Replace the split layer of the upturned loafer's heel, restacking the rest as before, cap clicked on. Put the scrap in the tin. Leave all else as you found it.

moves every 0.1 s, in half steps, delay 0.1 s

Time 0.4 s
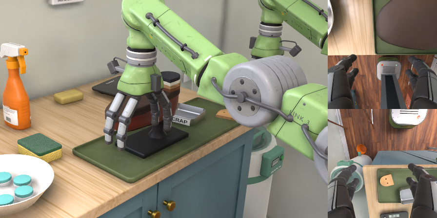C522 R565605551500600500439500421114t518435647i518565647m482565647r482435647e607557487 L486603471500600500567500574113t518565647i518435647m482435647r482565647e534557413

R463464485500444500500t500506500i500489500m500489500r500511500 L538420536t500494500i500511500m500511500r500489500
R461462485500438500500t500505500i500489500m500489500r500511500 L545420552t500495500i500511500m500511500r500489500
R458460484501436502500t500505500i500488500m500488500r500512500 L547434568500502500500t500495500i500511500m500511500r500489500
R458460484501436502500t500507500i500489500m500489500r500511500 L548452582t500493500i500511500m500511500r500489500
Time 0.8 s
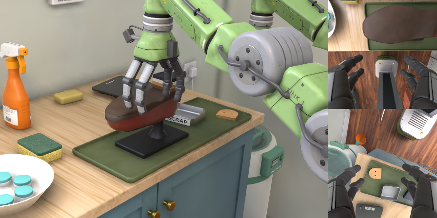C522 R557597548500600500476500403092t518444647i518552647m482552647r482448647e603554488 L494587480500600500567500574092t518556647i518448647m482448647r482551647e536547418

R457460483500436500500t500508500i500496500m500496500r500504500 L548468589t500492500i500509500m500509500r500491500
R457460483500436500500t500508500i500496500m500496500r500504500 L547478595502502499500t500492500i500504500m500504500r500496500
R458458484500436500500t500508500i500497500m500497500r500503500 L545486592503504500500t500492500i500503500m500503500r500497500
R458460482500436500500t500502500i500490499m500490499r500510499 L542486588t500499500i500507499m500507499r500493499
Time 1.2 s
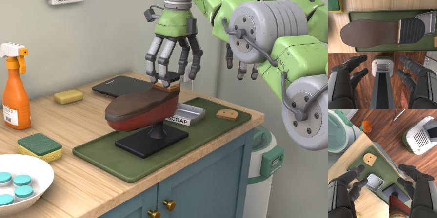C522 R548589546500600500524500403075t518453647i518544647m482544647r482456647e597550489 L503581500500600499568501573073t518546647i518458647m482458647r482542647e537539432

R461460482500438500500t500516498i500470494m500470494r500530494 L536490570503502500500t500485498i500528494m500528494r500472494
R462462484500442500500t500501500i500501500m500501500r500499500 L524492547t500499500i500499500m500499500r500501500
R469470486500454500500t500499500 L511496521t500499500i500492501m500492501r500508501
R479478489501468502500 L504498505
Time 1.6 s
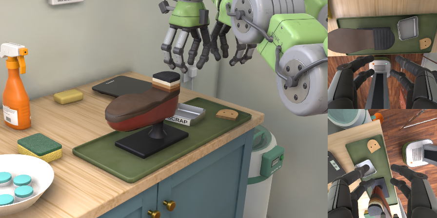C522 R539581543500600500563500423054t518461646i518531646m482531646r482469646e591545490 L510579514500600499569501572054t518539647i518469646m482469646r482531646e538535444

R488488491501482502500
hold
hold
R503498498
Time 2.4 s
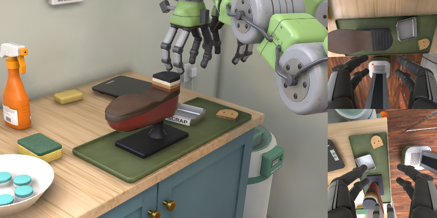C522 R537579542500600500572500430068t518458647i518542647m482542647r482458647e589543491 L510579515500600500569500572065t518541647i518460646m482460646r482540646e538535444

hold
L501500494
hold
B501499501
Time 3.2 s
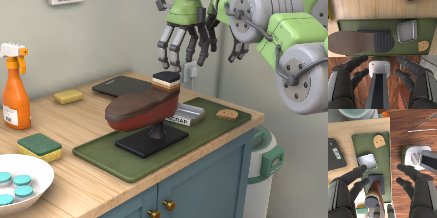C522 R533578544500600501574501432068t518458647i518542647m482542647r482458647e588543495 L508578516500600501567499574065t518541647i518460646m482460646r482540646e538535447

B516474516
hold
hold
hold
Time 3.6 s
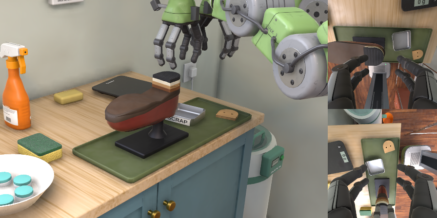C522 R530581557500600499576499435068t518458647i518542647m482542647r482458647e586543506 L506580528500600499565501576065t518541647i518460646m482460646r482540646e538535456

hold
hold
hold
hold
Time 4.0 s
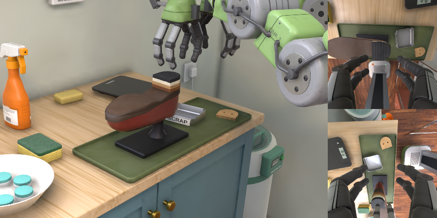C522 R530578551500600501576500435068t518458647i518542647m482542647r482458647e586543505 L505578521500600501564499576065t518541647i518460646m482460646r482540646e538535455

R504502505
hold
hold
R501494489 L499496488
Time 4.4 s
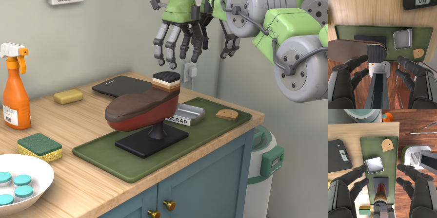C522 R530580554500600500576500435068t518458647i518542647m482542647r482458647e586543506 L506579524500600500565500576065t518541647i518460646m482460646r482540646e538535456

L488498494
L479500499
L480512500
L488526497
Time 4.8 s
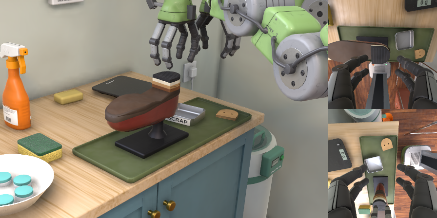C522 R530579553500600500576500435068t518458647i518542647m482542647r482458647e586543506 L502579523500600500565500576065t518541647i518460646m482460646r482540646e537534456

L495532494
L502534493
L502532493
L502526496
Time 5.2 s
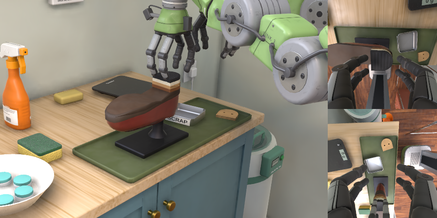C522 R530579553500600500576500435068t518458647i518542647m482542647r482458647e586543506 L501586523500600500565500576065t518541647i518460646m482460646r482540646e536539456

L500514497
L500504497
hold
hold
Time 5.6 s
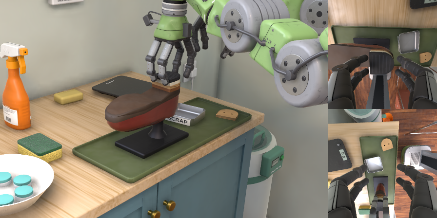C522 R530579553500600500576500435068t518458647i518542647m482542647r482458647e586543506 L501589523500600500565500576065t518541647i518460646m482460646r482540646e536541455

R502498496
hold
hold
L502498499
hold
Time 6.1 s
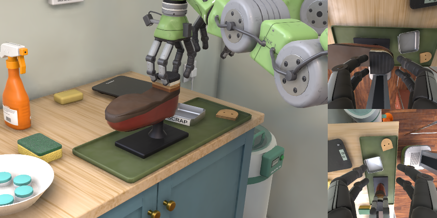C522 R530579553500600500576500435068t518458647i518542647m482542647r482458647e586543506 L501589523500600500565500576065t518541647i518460646m482460646r482540646e536542455

L502498496
hold
hold
L496498495500502500500
L491496494
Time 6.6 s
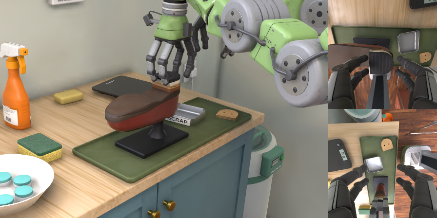C522 R530579553500600500576500435068t518458647i518542647m482542647r482458647e586543506 L501589523500600500565500576065t518541647i518460646m482460646r482540646e536541455

hold
hold
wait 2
Lt500497500i500503500m500503500r500497500
L499498496t500492500i500508500m500508500r500492500
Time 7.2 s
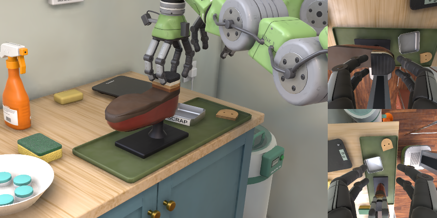C522 R530579553500600500576500435068t518458647i518542647m482542647r482458647e586543506 L500589523500600500565500576065t518541647i518460646m482460646r482540646e536541456

Lt500488500i500512500m500512500r500488500
Lt500492500i500508500m500508500r500492500
Lt500490498i500515497m500515497r500485497
Lt500475491i500535487m500534487r500466487
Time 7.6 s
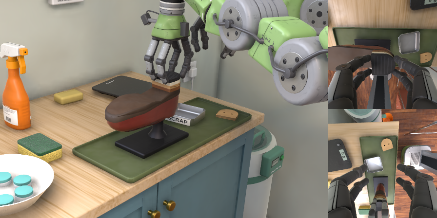C522 R530579553500600500576500435068t518458647i518542647m482542647r482458647e586543506 L500589523500600500565500576049t518532647i518467647m482468647r482532647e535541456

Lt500462483i500551473m500551473r500450473
L502498496t500461481i500553470m500552470r500448470
Lr500449471
L502496496498500501500
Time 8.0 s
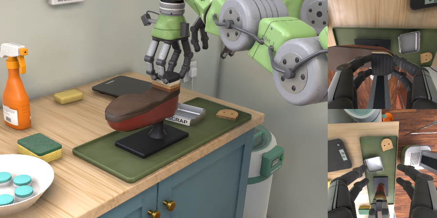C522 R530579553500600500576500435068t518458647i518542647m482542647r482458647e586543506 L500589523500600500565500576044t520529646i518470646m482470646r482529646e535541456

L502494496t498464483r500450472
L502492496498500504500
L502488496498500504500
L502484496
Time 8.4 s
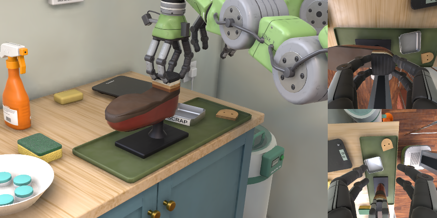C522 R530579554500600500576500435068t518458647i518542647m482542647r482458647e586543506 L500589523498600498566503575044t520529646i518469646m482470646r482529646e536540456

L502480496
L502474496
L502482493500500500500
L501486494502500496500
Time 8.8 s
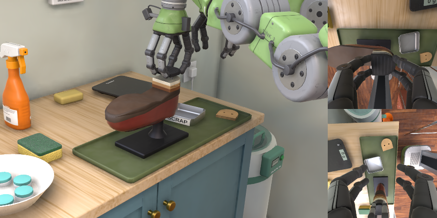C522 R530579553500600500576500435068t518458647i518542647m482542647r482458647e586543506 L500585523498600498565503576043t520529645i518470646m482470646r482529646e536538456

L499490496504500495500
L499494496
hold
hold
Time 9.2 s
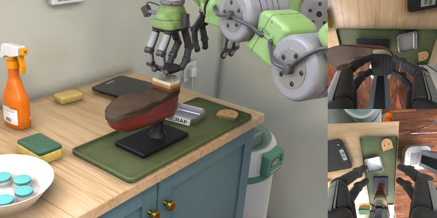C522 R530579554500600500576500435068t518458647i518542647m482542647r482458647e586543506 L500583523500600500566500575043t520528645i518469646m482470646r482529646e535537456

hold
L492498486
R499498496 L478498471
R489500486 L455496451i501552470m501552471r501450472
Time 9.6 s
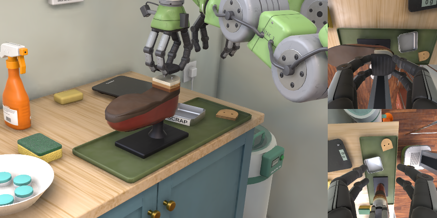C522 R530579553500600500576500435068t518458647i518542647m482542647r482458647e586543506 L499583522500600500566500576043t520528645i518469646m482470646r482529646e535537455

R477502470 L439494433i501552470m501552471r501450472
R455504448 L428494422i501552470m501552471r501450472
R439508431 L424496417i501552470m501552471r501450472
R428510419e476500485 L421494417i501552470m501552471r501450472e461508462
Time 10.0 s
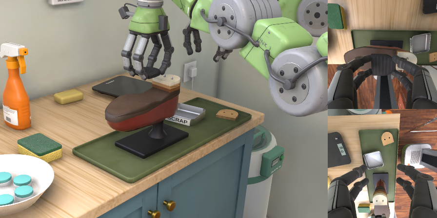C522 R523580546500600500576500435068t518458647i518542647m482542647r482458647e583543503 L485583509500600500566500576043t520528645i518469646m482470646r482529646e530538448

R424510417 L424494417i502552470m502552471r502450472e460508465
R425510419 L424494420i502552470m502552471r502450472
R433508425 L424496420i502552470m502552471r502450472
R452506444 L428494422i502552470m502552471r502450472
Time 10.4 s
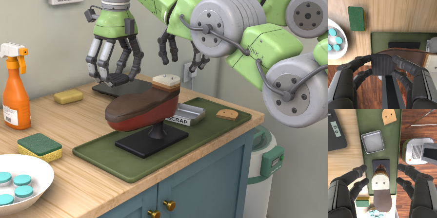C522 R507583529501600500576500435068t518458647i518542647m482542647r482458647e575542497 L468582492500600500566499575043t520528645i518469646m482470646r482529646e522539439

R469504463 L435494429i502552470m502552471r502450472
R489502483 L453494448i502552470m502552471r502450472
L472494466i502552470m502552471r502450472
R504496502 L491498484i502552470m502552471r502450472
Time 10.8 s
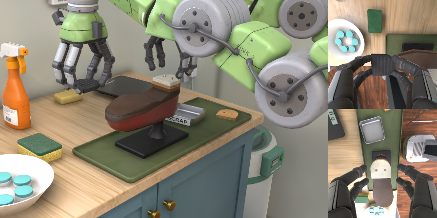C522 R501584523501600500576500435068t518458647i518542647m482542647r482458647e570542493 L455581479500600500566499575043t520528645i518469646m482470646r482529646e515537433

L500498497i502552469m502552470r502450471
Li502552469m502552470r502450471
R504500499 Li502552470m502552471r502450472
Lt497465484i502552470m502552471r502450472
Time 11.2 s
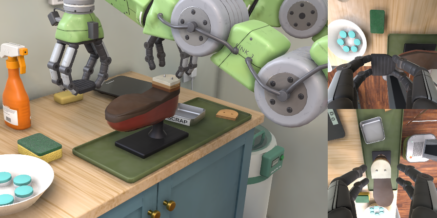C522 R501584523500600500576500435068t518458647i518542647m482542647r482458647e570542493 L454581478500600500566500576043t520528645i518470646m482470646r482529646e514537432

Li502552470m502552471r502449472
R506496498 L504498499i502552470m502552471r502449472
R507496500 L506498501i502552470m502552471r503449472
Li503552470m503552470r503449471
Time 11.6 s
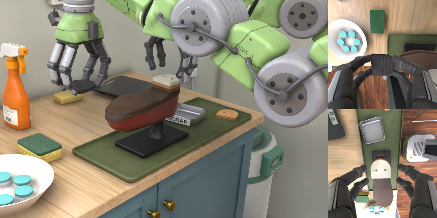C522 R501584523500600500576500435068t518458647i518542647m482542647r482458647e570542493 L454581478500600500566500576043t520529645i518470646m482470646r482529646e514537432

Li503552470m503552470r503449471
Li503552470m503552471r503450472
Li503552470m503552471r503450472
R499504498 Li503552470m503552471r503449472
R493514498 Li503552470m503552470r503449471
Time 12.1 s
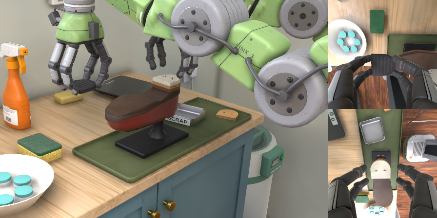C522 R501584523500600500576500435068t518458647i518542647m482542647r482458647e570542493 L454581478500600500566500576043t520529645i518470646m482470646r482529646e514537432

R490524497 Li503552470m503552470r503449471
R496528498 Li503552470m503552470r503450471
R502524499 Li503552470m503552470r503450471
Li503552470m503552470r503450471
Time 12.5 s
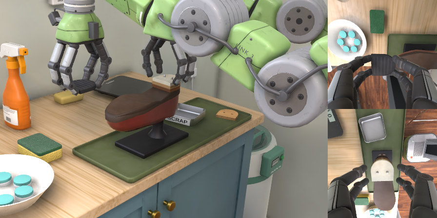C522 R499589523500600500576500435068t518458647i518542647m482542647r482458647e569544493 L454581478500600500566500576043t520529645i518470646m482470646r482529646e514537432

Li503552470m503552470r503449471
Li503552470m503552470r503449471
Li503552470m503552470r503450471
Rt500505500i500495500m500495500r500505500 Li503552470m503552470r503450471
Li503552469m503552470r503450471
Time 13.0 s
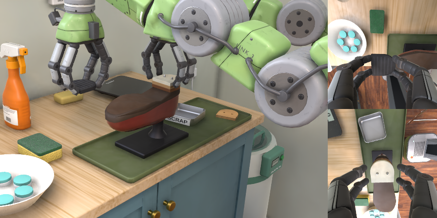C522 R499590523500600500576500435068t518458647i518542647m482542647r482458647e569546493 L454581478500600500566500576043t520529645i518470646m482470646r482529646e514537432

Rt500505500i500495500m500495500r500505500 Li503552469m503552470r503449471
Rt500505500i500495500m500495500r500505500 Li503552470m503552470r503449471
Rt500505500i500495500m500495500r500505500 Li503552470m503552470r503449471
Rt500505500i500495500m500495500r500505500 Li503552469m503552470r503450471
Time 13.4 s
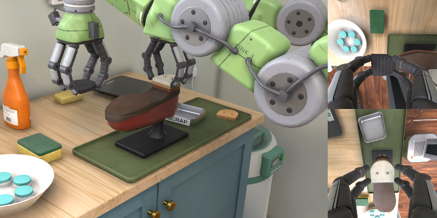C522 R499590523500600500576500435056t518464647i518536647m482536647r482464647e569546493 L454581478500600500566500576043t520529645i518470646m482470646r482529646e514537432

Rt500505500i500495500m500500499r500500499 Li503552469m503552470r503450471
Rt500501500i500499500m500499500r500501500 Li503552469m503552470r503449471
Rt500504499i500493499m500492499r500508499 Li503552469m503552470r503449471
Rt500509498i500486497m500484498r500515498 Li503552469m503552470r504449471
Rt500512497i500482496m500480496r500519496 Li503552469m504552470r504449471
Rm500482496 Li504552469m504552470r504449471
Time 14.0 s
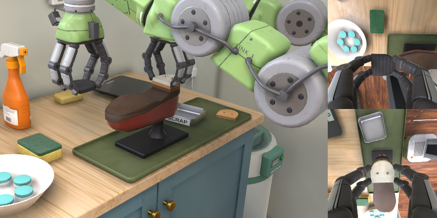C522 R499590523500600500576500435048t518468647i518532647m482534647r482466647e569546493 L454581478500600500566500576043t520529645i518470646m482470646r482529646e514537432

R504494499 Li504552469m504552470r504449471
R504484499 Li504552469m504552470r504449471
R499476496 Li504552469m504552470r504449471
R493474488 Li504552469m504552470r504449471
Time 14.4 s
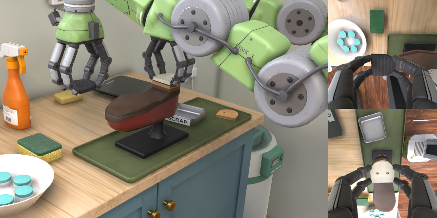C522 R499589523500600500576500435046t519469646i518531647m482534647r482466646e569545493 L454581478500600500566500576043t520529645i518470646m482470646r482529646e514537432

R481480472 Li504552469m504552470r504449471
R466492453 Li504552469m504552470r504449471
R459504446 Li504552469m504552470r504449471
R464512452 Li504552469m504552470r504449471
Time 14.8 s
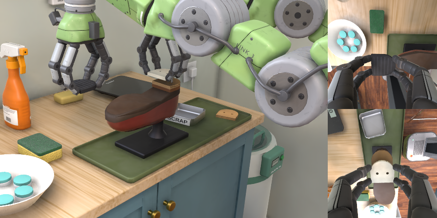C522 R495585518500600500576500435046t519469646i518531647m482534647r482466646e566541491 L454581478500600500566500576043t520529645i518470646m482470646r482529646e514537432

R478522469 Li504552469m504552470r504449471
R493530488 Li504552469m504552470r504449471
R502532496 Li504552469m504552470r504449471
R504526499 Li504552469m504552470r504449471
